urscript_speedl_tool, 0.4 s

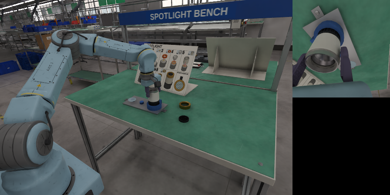R -17 360 731, 0 100 0, -74 0 -67, 69. Base. Camera 457, -4 46 89, 100 8 0

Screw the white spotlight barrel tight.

speedl(in_tool([0.053, -0.016, -0.001, 0.00, 0.00, -1.73]), a=5)
rq_move(10)
set_base([0.000, 0.000, 0.000])
